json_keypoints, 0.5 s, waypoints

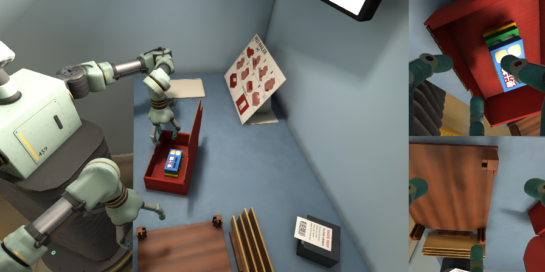R 505 -119 161, 22 9 -97, -7 99 8, 114, tips 0 -66 147, 56 32 147, -56 32 147. L 393 244 113, 10 -12 -99, 93 36 5, 61, tips 0 38 147, 33 -19 146, -34 -19 147. Base. Camera 750 -346 870, -20 64 -74, 93 36 5
{"right": {"points": [478.7, -129.3, 278.0, 509.0, -185.4, 156.2, 500.2, -51.8, 166.5], "thumb": [0.0, -66.4, 147.0], "index": [56.2, 32.4, 147.0], "middle": [-55.7, 31.9, 146.9]}, "left": {"points": [380.8, 258.2, 231.8, 430.2, 258.8, 115.3, 355.0, 229.6, 111.2], "thumb": [0.0, 38.1, 146.6], "index": [33.2, -19.1, 146.4], "middle": [-33.5, -19.4, 146.7]}, "base": [0.0, 0.0, 0.000]}

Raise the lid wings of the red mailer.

{"right": {"points": [481.0, -89.9, 285.5, 535.0, -118.4, 170.8, 490.9, -29.1, 171.1], "thumb": [0.0, -53.3, 147.0], "index": [38.3, 21.8, 147.0], "middle": [-36.8, 21.2, 146.9]}, "left": {"points": [393.6, 373.1, 276.5, 461.1, 366.4, 170.5, 399.7, 322.5, 161.4], "thumb": [0.0, 36.5, 146.5], "index": [30.9, -18.0, 146.3], "middle": [-31.8, -17.7, 146.5]}, "base": [0.0, -0.1, 0.000]}
